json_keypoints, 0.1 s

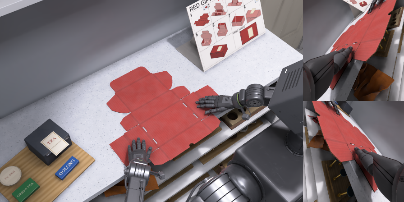R 440 -193 824, 11 8 -99, 80 58 14, 29, tips 47 87 63, 22 123 78, 2 133 79, -16 124 78, -34 104 71. L 434 191 825, 12 -7 -99, -83 55 -14, 28, tips 46 -87 63, 22 -123 78, 3 -133 80, -16 -124 79, -33 -101 75. Base. Camera -92 536 2021, 49 -36 -79, -59 -81 1
{"right": {"points": [426.5, -201.7, 943.0, 420.5, -206.7, 820.8, 459.4, -178.3, 827.4], "thumb": [46.8, 87.1, 62.7], "index": [21.8, 123.1, 77.8], "middle": [2.4, 133.4, 79.5], "ring": [-15.9, 124.1, 78.3], "little": [-33.8, 104.0, 70.8]}, "left": {"points": [420.2, 199.0, 943.7, 414.2, 203.8, 821.5, 454.2, 177.4, 828.0], "thumb": [46.2, -87.0, 62.7], "index": [22.1, -122.8, 78.2], "middle": [2.9, -133.1, 80.2], "ring": [-16.0, -124.2, 79.0], "little": [-32.9, -100.6, 74.9]}, "base": [0.0, 0.0, 0.000]}

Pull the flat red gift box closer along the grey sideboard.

{"right": {"points": [391.1, -200.4, 938.9, 388.2, -202.9, 817.7, 415.0, -182.7, 821.4], "thumb": [46.9, 87.0, 62.8], "index": [23.3, 119.6, 82.2], "middle": [4.3, 125.9, 88.5], "ring": [-14.5, 119.6, 83.8], "little": [-34.1, 105.2, 70.0]}, "left": {"points": [380.2, 197.5, 939.4, 377.1, 199.4, 818.3, 404.9, 181.2, 821.9], "thumb": [47.0, -87.0, 62.7], "index": [23.0, -118.4, 82.6], "middle": [4.8, -123.3, 91.0], "ring": [-14.5, -121.4, 82.3], "little": [-33.1, -104.2, 70.3]}, "base": [-0.2, 0.0, 0.000]}
